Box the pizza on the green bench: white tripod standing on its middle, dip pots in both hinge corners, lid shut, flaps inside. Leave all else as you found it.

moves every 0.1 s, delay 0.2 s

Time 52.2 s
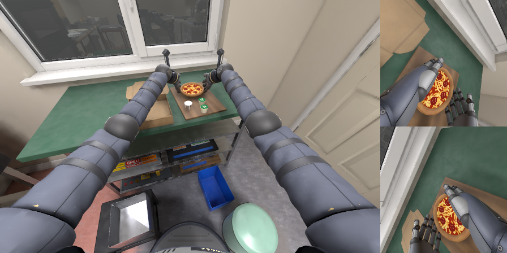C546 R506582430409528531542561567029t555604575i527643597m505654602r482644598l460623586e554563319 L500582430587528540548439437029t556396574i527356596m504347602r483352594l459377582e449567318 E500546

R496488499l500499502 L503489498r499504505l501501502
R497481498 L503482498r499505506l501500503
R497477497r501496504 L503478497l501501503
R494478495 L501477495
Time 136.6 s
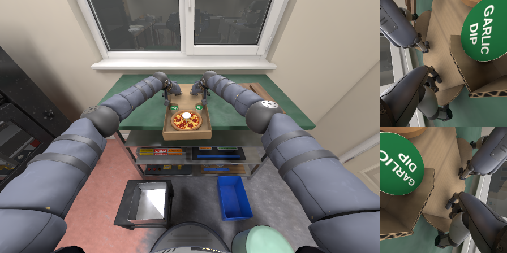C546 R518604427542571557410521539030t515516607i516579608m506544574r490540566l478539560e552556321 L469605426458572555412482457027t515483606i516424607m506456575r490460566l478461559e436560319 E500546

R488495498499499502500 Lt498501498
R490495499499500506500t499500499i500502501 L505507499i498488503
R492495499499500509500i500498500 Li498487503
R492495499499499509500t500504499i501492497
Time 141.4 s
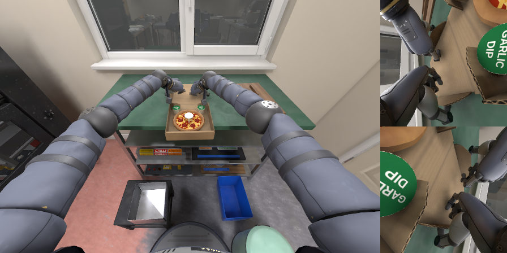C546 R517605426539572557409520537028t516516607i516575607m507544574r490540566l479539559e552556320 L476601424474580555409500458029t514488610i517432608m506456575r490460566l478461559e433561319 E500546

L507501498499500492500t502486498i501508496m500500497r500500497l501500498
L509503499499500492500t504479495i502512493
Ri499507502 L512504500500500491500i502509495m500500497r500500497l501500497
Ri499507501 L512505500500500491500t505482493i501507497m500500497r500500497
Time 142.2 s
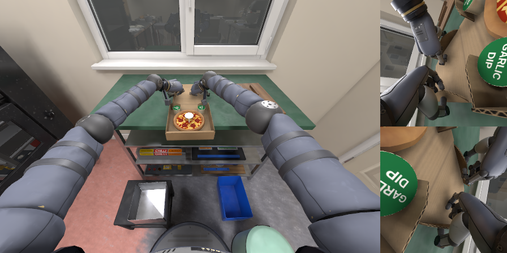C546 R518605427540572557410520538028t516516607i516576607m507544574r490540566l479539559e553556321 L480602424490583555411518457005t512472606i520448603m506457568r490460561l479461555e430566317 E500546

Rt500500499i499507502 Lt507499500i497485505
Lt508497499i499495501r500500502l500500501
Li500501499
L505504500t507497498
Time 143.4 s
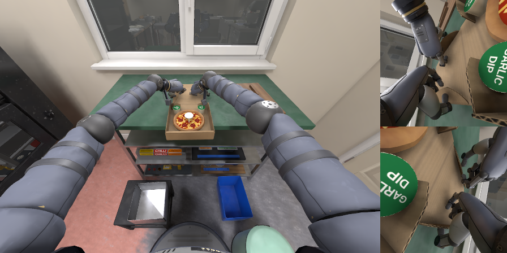C546 R517604427539572557409520538029t516516607i516577607m507544574r490540566l479539559e552556321 L480602424491583555411518458010t519471605i518435608m506457574r490460566l479461559e430566318 E500546

L507506501
hold
hold
Lt502498500
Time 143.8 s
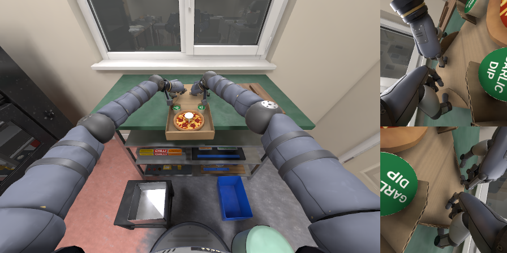C546 R517605427539572557409520538029t516516607i516578608m507544574r490540566l479539559e552557321 L482603424491583555412519457009t519470606i518435608m506457574r490460566l479461559e431566318 E500546

hold
L501503501500500500500t501502502i500497500
L498502502500500502500t501503501
L494501502500500505500
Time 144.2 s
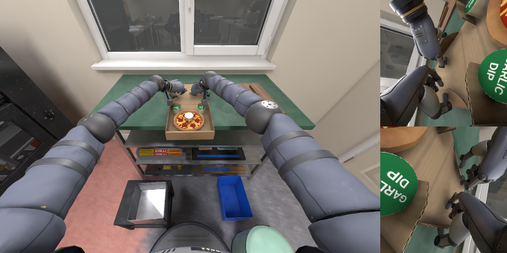C546 R517605427539572557409520538029t516516607i516577608m507544574r490540566l479539559e552556321 L482603424491583555412518457009t519470606i517435608m506457574r490460566l479461559e430566318 E500546

L491501502499500507500t500504501
L491502502499500507500
Rt501500499 L492501501500500508500t500503502
L492501501500500508500t500502501
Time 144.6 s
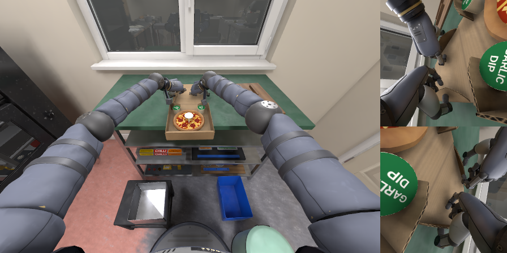C546 R517605427539572557409520537029t516516607i516578608m507544574r490540566l479539559e552556321 L478602424482582555410509457014t518474607i517432608m506457574r490460566l479461559e430563318 E500546

L492500501499500507500
L492499501499500505500t499500500
L491498501
R498507499 L491494501t499499499
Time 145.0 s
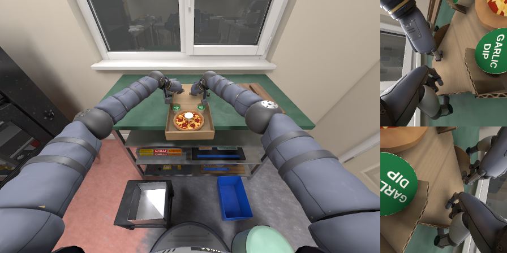C546 R517605427539572557409520537029t516516607i516578608m507544574r490540566l479539559e552556321 L474601424474580554410500457016t518475608i517432608m506457574r490460566l479461559e430561318 E500546

Rt500500499 L494487502
Ri499506502 L498478498500499499500t500499499
L502470491500496498500
L504471481499493495500e477484497
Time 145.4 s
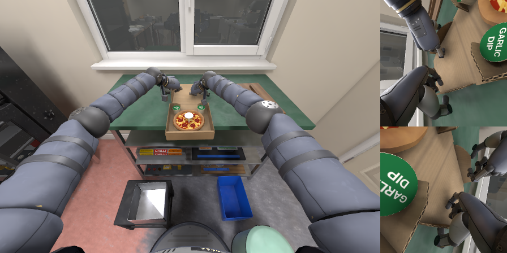C546 R517605426539572557409519537029t516517607i516578608m507544574r490540566l479539559e552556321 L472593422474580554410501456015t517474607i517432608m506457574r490460566l479461559e427559318 E500546

Ri499505501 L508483470498489492500e470490492
L511495462498487490500e470501490
L513499459498486490500
Ri500504502 L513498459498486490500
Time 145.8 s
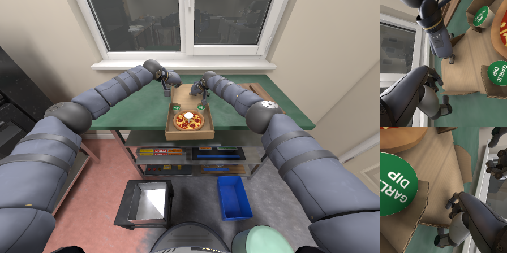C546 R517605427539572557409520538029t516517607i516578607m507544574r490540566l479539559e552557321 L476587410475583549418509444015t517474606i517432608m506457574r490460566l479461559e415556315 E500546

L513497459498486489500
L513498459497486489500
L512499459497485490500
L513499460497485490500e497505498
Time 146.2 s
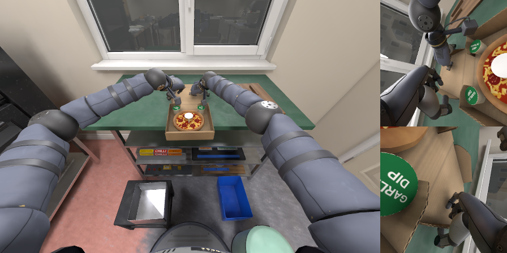C546 R517605427539572557409520538029t516517607i516578607m507544574r490540566l479539559e552557321 L482585389479588542436520426015t517474606i517432608m506457574r490460566l479461559e408559312 E500546

Ri500504502 L513498460498486490500e501504500
Rt501499499i500503502 L513498459498486490500e503505501
L513499459497486490500
L513501461497486490500t500501500i500499500
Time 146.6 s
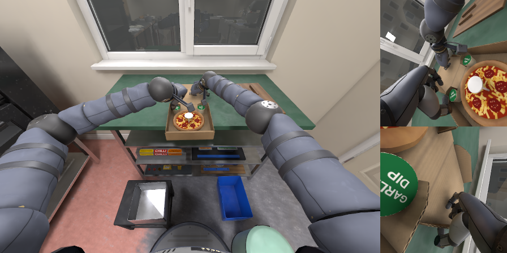C546 R517604427539572557409520538029t516516607i516578607m507544574r490540566l479539559e552556321 L488584371485592536458527414015t517474606i517432608m506457574r490460566l479461559e408561311 E500546

L513505462497486490500
L513508463497485490500
L514511465497486490500
Ri500503502 L513513469498487491500e521514504
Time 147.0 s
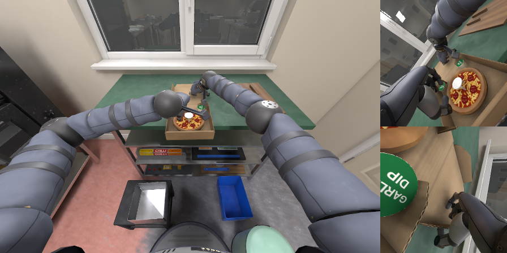C546 R517604427539572557409520538029t516516607i516578608m507544574r490540566l479539559e552556321 L493585356492595532479529407016t517475606i517432608m506457574r490460566l479461559e413566312 E500546

Rt500500499 L512514474498488492500e520513503
L509512480498491494500
L506508487498494496500
L504505493499496498500
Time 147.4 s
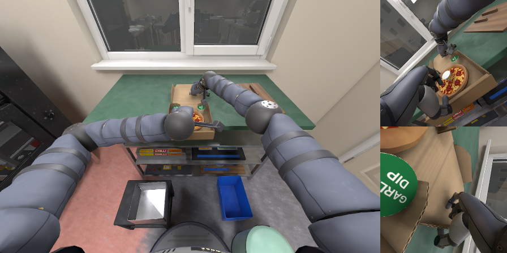C546 R517605426539572557409520538029t516516607i516578608m507544574r490540566l479539559e552556321 L499591343499596529500529404016t517475606i517431608m506457574r490460566l479461559e421573313 E500546

Ri500502502 L501503497
L500502500499500500500
hold
hold
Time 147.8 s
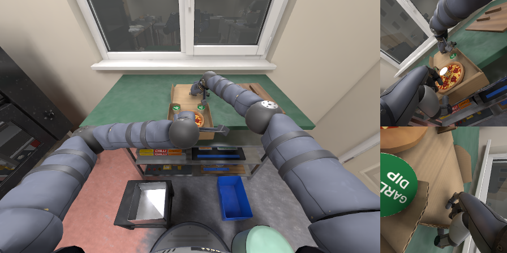C546 R517605426539572557409519538029t516516607i516578608m507544574r490540566l479539559e552556321 L499592341499596528503528404016t517475606i517431608m506457574r490460566l479461559e423574314 E500546

hold
hold
L499501502
hold
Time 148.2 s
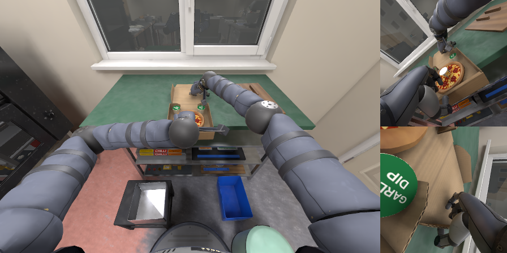C546 R517605426539572557409519538029t516516607i516578608m507544574r490540566l479539559e552556321 L499592341499596528503528404016t517475606i517431608m506457574r490460566l479461559e423574314 E500546

hold
Ri500502501
hold
L500502501
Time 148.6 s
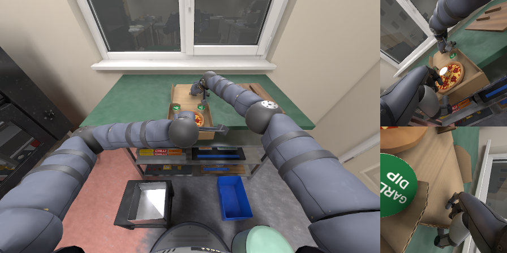C546 R517605426539572557409519538029t516516607i516578608m507544574r490540566l479539559e552556320 L499592341499596528503528404016t517475606i517431608m506457574r490460566l479461559e423574313 E500546

L500508501498500500500t500497499i500503499m500500499r500500499
L500515502496500500500t500499500i500501500m499500500r499500500
L499517502495500500500
L499515502496500500500m500500501r500500501
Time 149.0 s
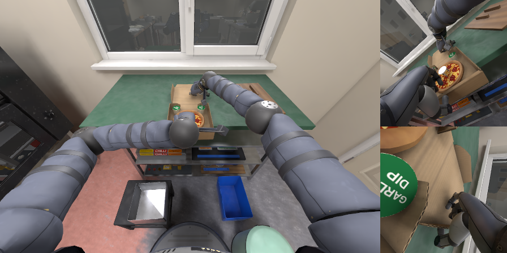C546 R517605427539572557409519538029t516516607i516578608m507544574r490540566l479539559e552556321 L499595341499597525503525403014t517473606i517433607m506457574r490460566l479461559e422576313 E500546

L499510501
L500504501499500500500
L500501501
Lt500497500i500503500
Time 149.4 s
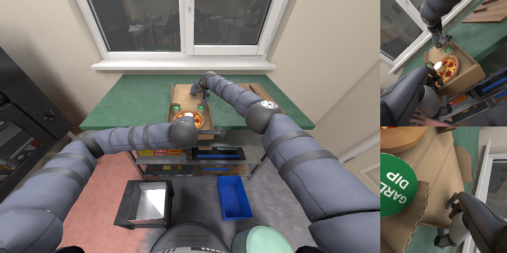C546 R517605427539572557409520538029t516516607i516578608m507544574r490540566l479539559e552556321 L499599341499598521503521402014t517474606i518433608m506457574r490460566l479461559e422578312 E500546

Lt500495500i500505500
hold
Lt500497500i500505500
Li501505500
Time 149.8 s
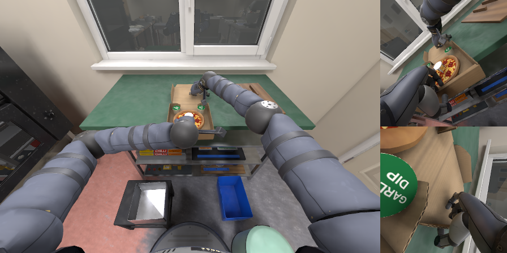C546 R517605427539572557409520538029t516516607i516578608m507544574r490540566l479539559e552556321 L499599341499598521503521402008t517470606i518436608m506457574r490460566l479461559e422578312 E500546

Lt500498500i501505500
Lt500498500i501505500
Lt500497500i500505500
Lt500497500i500503500
